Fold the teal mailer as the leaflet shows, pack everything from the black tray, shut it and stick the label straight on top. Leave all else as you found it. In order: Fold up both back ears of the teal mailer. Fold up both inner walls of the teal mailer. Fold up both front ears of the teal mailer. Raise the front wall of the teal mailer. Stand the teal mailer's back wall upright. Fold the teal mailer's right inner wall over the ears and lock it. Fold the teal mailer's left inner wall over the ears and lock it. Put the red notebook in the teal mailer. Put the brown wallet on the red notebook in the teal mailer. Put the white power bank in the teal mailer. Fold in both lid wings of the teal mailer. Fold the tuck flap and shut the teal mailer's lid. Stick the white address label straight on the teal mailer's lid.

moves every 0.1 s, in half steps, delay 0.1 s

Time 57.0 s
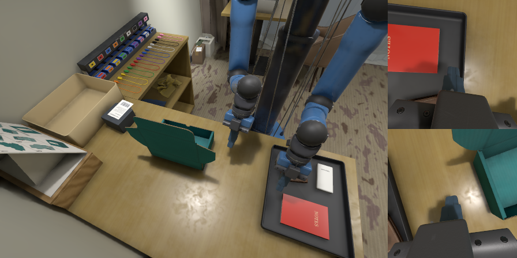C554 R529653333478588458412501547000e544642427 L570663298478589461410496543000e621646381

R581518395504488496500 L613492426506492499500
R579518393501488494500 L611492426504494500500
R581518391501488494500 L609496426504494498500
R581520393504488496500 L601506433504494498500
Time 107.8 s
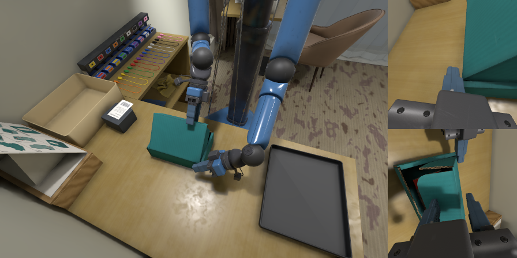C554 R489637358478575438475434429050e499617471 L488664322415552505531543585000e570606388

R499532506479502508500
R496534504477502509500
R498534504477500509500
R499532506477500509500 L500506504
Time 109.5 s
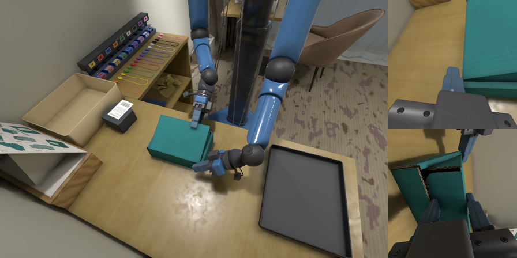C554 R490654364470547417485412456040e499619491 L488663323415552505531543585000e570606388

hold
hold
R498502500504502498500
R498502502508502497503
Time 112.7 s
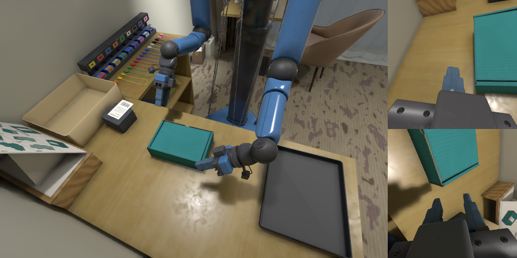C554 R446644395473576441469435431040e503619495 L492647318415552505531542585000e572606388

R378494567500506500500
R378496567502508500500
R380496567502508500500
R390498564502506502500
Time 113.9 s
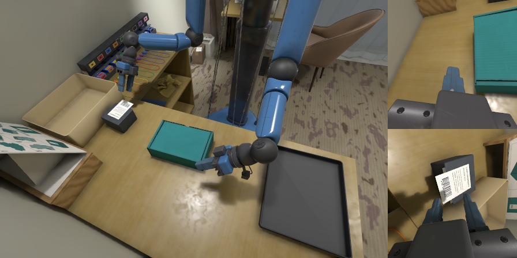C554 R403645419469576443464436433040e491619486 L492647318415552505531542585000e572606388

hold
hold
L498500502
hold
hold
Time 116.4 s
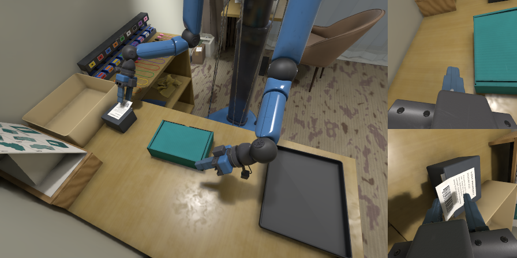C554 R399656412469576444464436433040e487618483 L492647318415552505531542585000e572606389

R500500500500500500460
hold
R500500500
hold
hold
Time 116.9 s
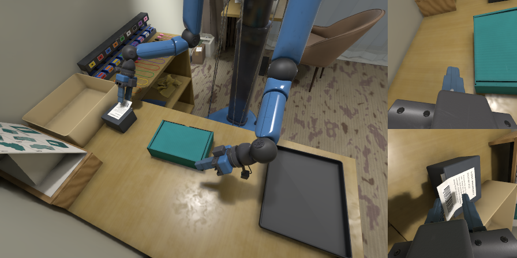C554 R399656412469576444464436433021e487618483 L492647318415552505531542585000e572606389

hold
hold
hold
R500498500
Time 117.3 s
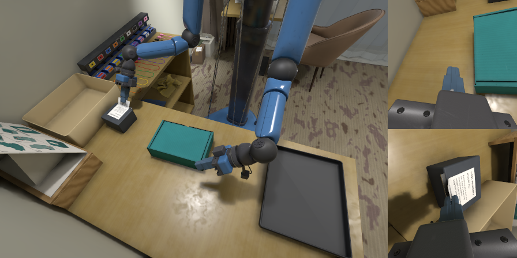C554 R399656412469576443464436433000e487618483 L492647318415552505531542585000e572606389

R500494498
R498490498498500500500
R497480494492500503500
R495470490489500507500
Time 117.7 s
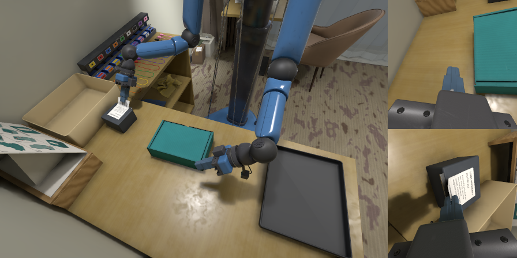C554 R399655412469576443464435433000e487618484 L492647318415552505531542585000e572606389

R495462488487500507500
R495452490487500507500
R495442492487500507500
R497438494488500505500
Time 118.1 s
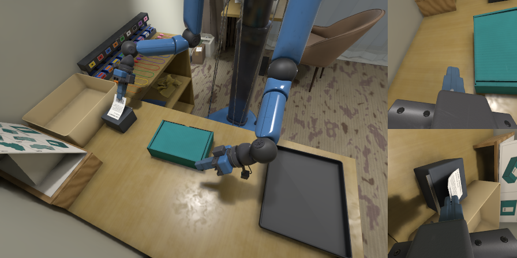C554 R398644409464567435468426441000e488618484 L492648318415552505531542585000e572606388

R500440496490500505500
R500448498492500505500
R500464498
R498478498498500500500
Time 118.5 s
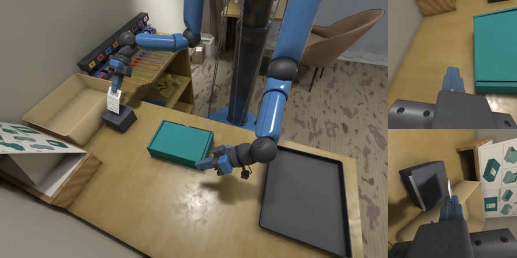C554 R398633409462562431470422445000e488618484 L492647318415552505531542585000e572606389

hold
hold
hold
R511500493498498502500 L498498504506492499500
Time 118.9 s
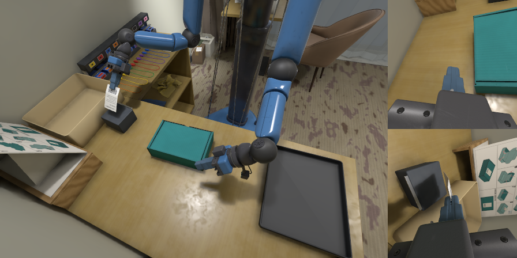C554 R397632408462562431470422446000e487618484 L492647318415552505531542585000e572606389

R524502483496498502500 L493496509516480496500
R545508469492498503500 L488496515527466491500
R566512455490498503500 L484496520537454488500
R586512443487498505500 L482496524541446490500
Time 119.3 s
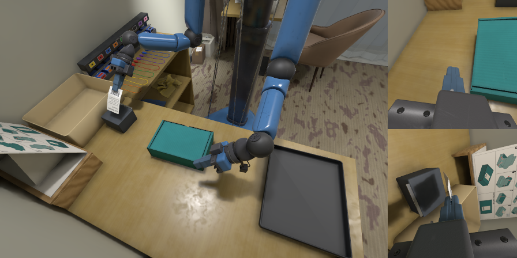C554 R404633403462558428473419448000e494619487 L490647320417556497515527595000e572610396

R600514435485496508500 L480494524543444489500
R608514436485496508500 L480494524545444487500
R610512440483496506500 L482496524545444487500
R613510444481494506500 L483498528545442487500
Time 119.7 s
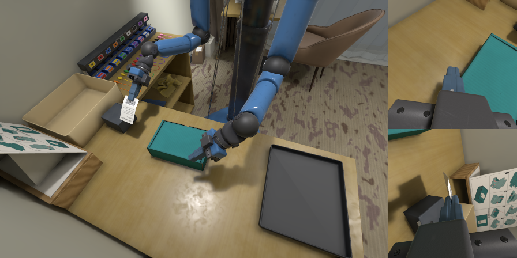C554 R427636389461548422478412457000e503619495 L486646326427567484474495596000e571612403

R613510448481494508500 L483496528543444487500
R608510452483494508500 L483496526541448490500
R602510457483494508500 L484496524539450490500
R587508465483496506500 L488498521533458490500
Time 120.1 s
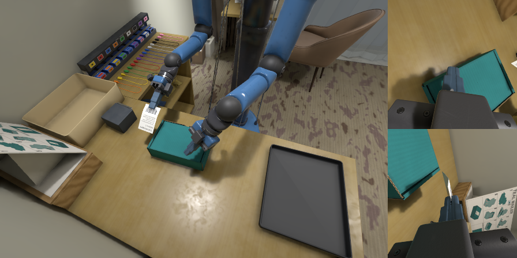C554 R451638378462535414485406469000e504618502 L482645332442579480436472572000e566612404

R568510475487496505500 L490498517525468493500
R556510478487496505500 L492498515522474496500
R552510478487496505500 L493498513520476496500
R548510481487496505500 L493498513517478494500
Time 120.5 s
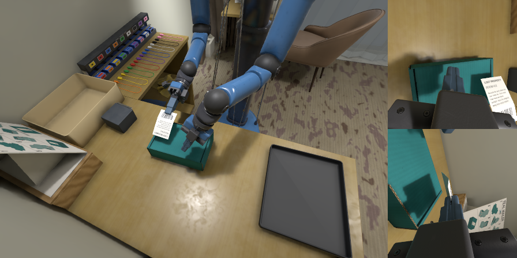C554 R467641371463522410491402480000e501618503 L480645335452586483419463545000e562610403

R531510485487496505500 L495498511512486495500
R515512486487496505500 L497498506508492497500
R511516489488498505500 L498500504506492499500
R511516489488498505500 L498500504506492499500
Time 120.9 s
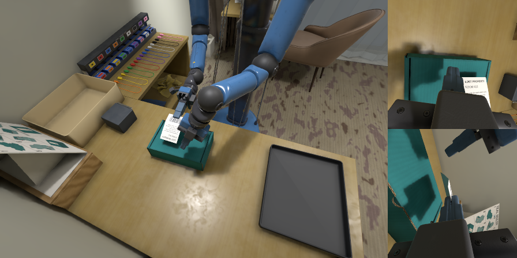C554 R472644368464512407496401489000e500618500 L479645337456588485414463535000e560609402

R511516489487496505500 L498498504506492499500
R505516489487496505500
R497516492488496503500
R497510494
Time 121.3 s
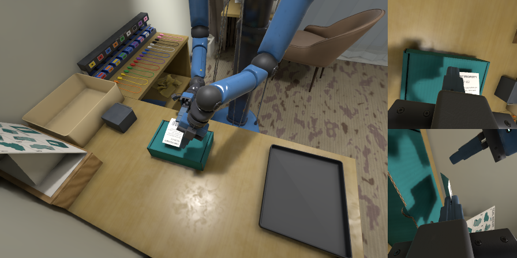C554 R473647366466502406499400498000e499619496 L479644338456589486413462531000e560609401

hold
hold
R500498502
hold
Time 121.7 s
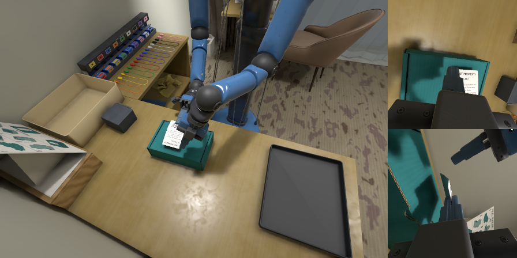C554 R473648366467501406500400499000e499619495 L479644338456589486413462531000e560609402

hold
hold
R500498500498500502500
hold
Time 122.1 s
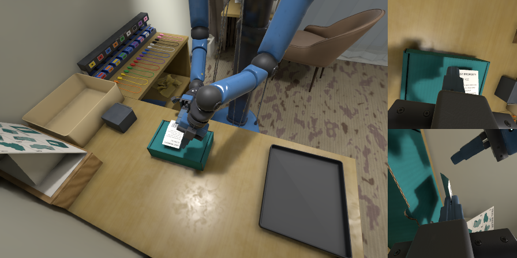C554 R473648366467500406500400500000e499619495 L479644338456589486413462531000e560609402

R500498500500500500500
hold
hold
R500506500 L487506507
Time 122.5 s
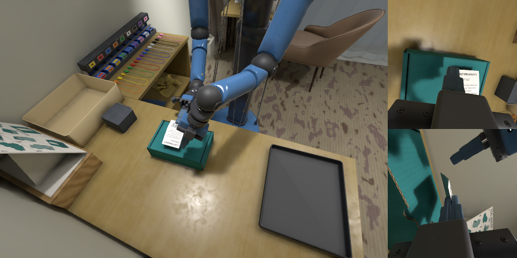C554 R473648366467500406500400500000e499619495 L479644338456589486413462531000e560609402

R500512502 L471514513
R498522502 L450522521
R496532502504498498500 L437530529
R496534500512498495500 L442540526
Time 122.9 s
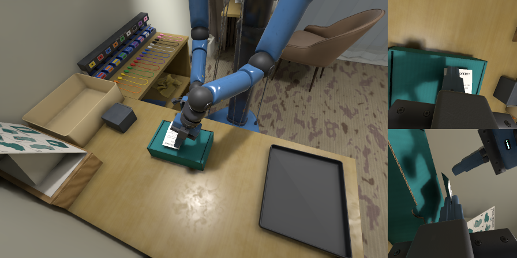C554 R473653366467501405500400499000e499619494 L469649342456589486413462531000e555607402

R498528500517500494500 L461548516
R502518500518500496500 L481542508500500500500
R504510500512500497500 L494532503
R504506500506500497500 L500522500
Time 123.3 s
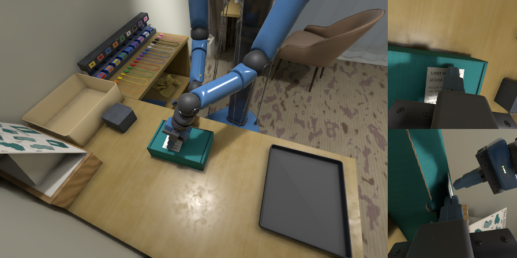C554 R472657366468513406496401487000e499619495 L463659344457589486412463531000e552605402

L500512500
L500510500
hold
hold
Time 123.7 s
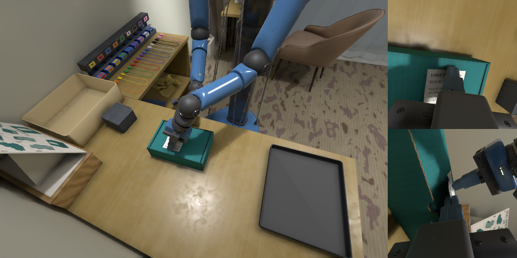C554 R473657366467514407495401487000e499619494 L463659344456589486413462531000e552605402

R500498500500498500512
hold
hold
hold
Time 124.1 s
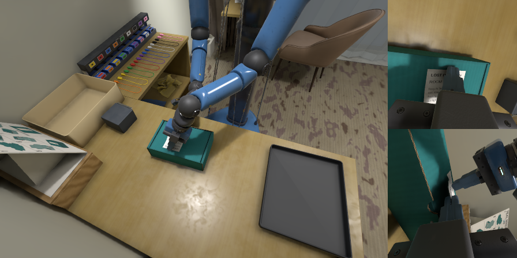C554 R473657366468514406496401486000e499619494 L463659344456589486413462531000e552605402

hold
hold
R500500500
R500498500
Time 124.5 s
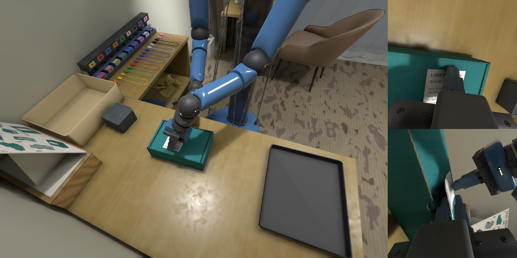C554 R473657366468514406496401487012e499619495 L463659344456589486413462531000e552605402

R503494508
R506492521
R505494528502502500500
R499492524508502497500
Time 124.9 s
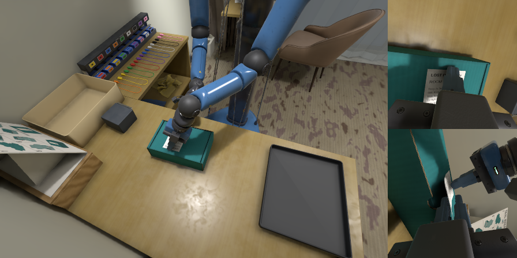C554 R474656370468515407495401486012e500618499 L463659344456589486413462531000e552605402

R494490521510500497500
R492488517510500497500
R489490511512500495500 L500506502
R487492507512500495500 L502502504
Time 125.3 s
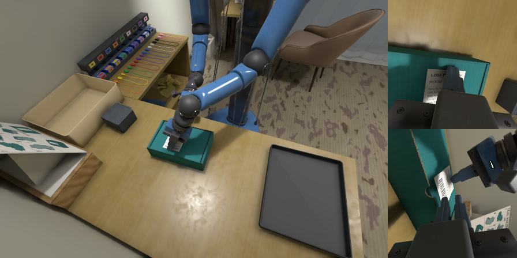C554 R472653375468525408492403477012e501618504 L463659344456589485413462531000e552605402

R485490508510500497500 L502500504
R487490507510500497500 L503498506
R483490510512500497512 L503494510
R473488513512500497500 L508492519
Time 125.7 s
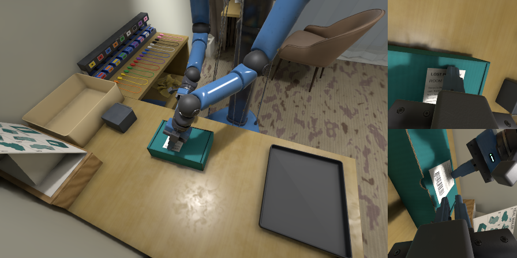C554 R469651376469532410489405470012e502618506 L463659345457589486413462531000e552606403

R463486516512500497500 L511490527
R458486519514500497524 L509490529
R444484522515500494500 L509502527
R428480526515500494534 L509514527
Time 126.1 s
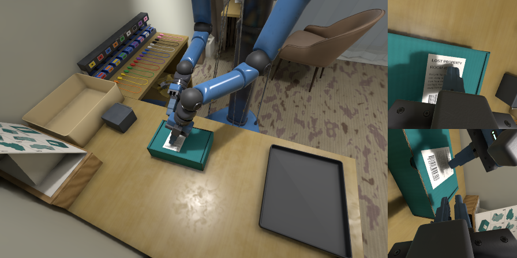C554 R457647381470543415486410459013e505617505 L466658352457589486413462531000e556609407

R426478526515498494500 L506518519
R432480525515498494530 L503514506
R450486519512500497500 L502510502
R469492511508502499500
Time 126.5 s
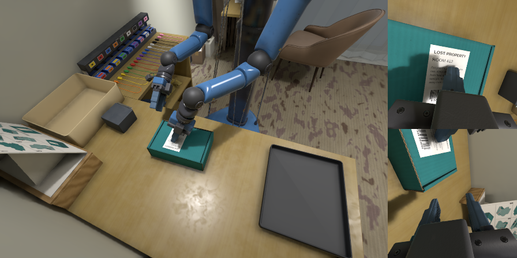C554 R445644386473552419483414451050e505618499 L466660354456589485413462531000e557610409

R482496504 L502504502
R494498501 L503496506
L509490523
L514486539
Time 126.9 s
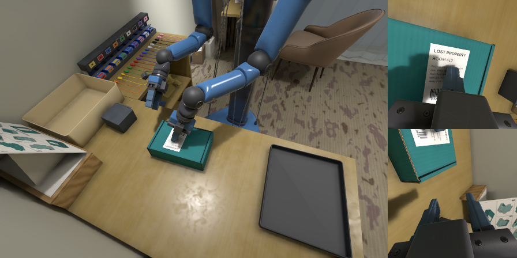C554 R442643386472553420483415450050e505618498 L467659356457589486413462531000e558611410

L514496541
L512510533
L506516517
L500516504
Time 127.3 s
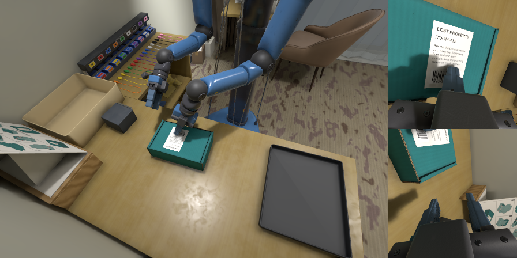C554 R443643386472553420483415450050e505618498 L470660363457589485413462531000e562613414

L500510500
hold
L500504500
L500496500
L504478500
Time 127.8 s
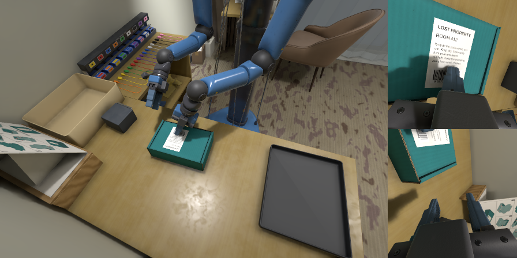C554 R443643386472553420483415450050e505618498 L470660363457589486413462531000e562613414

L510458499498498498520
L540452498488496497500
L578456500477496494540
L602462499471494491540
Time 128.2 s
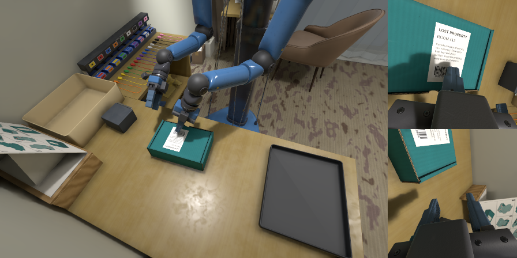C554 R442643386472553420483415450050e505618498 L476651363458589479411466531000e569616418

L608466499469492491540
L600472497473492493540
L586476497475494493537
L562482497481496494500
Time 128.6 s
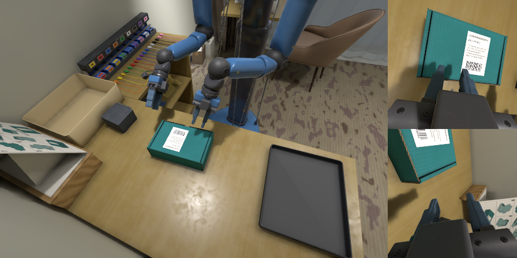C554 R443643386472553420483415450050e505618498 L498644362465584459408478532045e585619428

L538490500489496495500
L518496500494498497500
L506498499
L502500500500500500500
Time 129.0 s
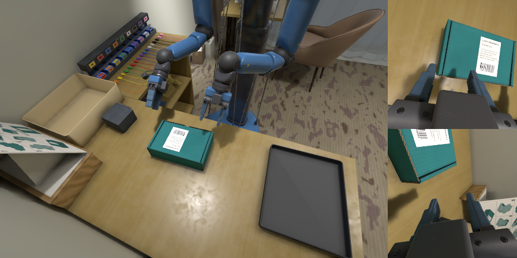C554 R443643386472553420483415450050e505618498 L506642362468582452407483533060e589619431

L500500500
hold
hold
hold
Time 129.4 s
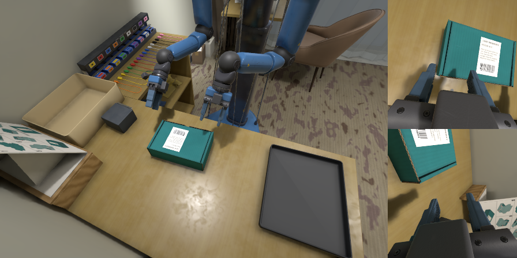C554 R443643386472553420483415450050e505618498 L506642362468582452407483532060e589619431

hold
hold
hold
hold
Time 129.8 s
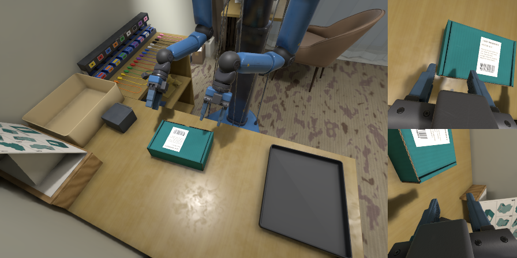C554 R443643386472553420483415450050e505618498 L506642362468582452407483532060e589619431

done
